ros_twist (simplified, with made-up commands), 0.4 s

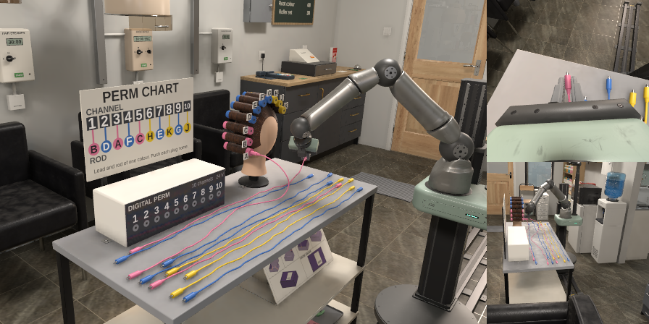R 231 -518 873, -66 -25 -71, -35 94 0, 12. Base. Camera 1755 364 1429, -74 -59 -32, -63 77 4

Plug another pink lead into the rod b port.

twist: {linear: {x: 0.189, y: 0.047, z: 0.101}, angular: {x: -0.01, y: 0.01, z: 0.67}}
gripper: {position: 0.000}
cmd_vel: {linear: {x: 0.000, y: 0.000}, angular: {z: 0.000}}
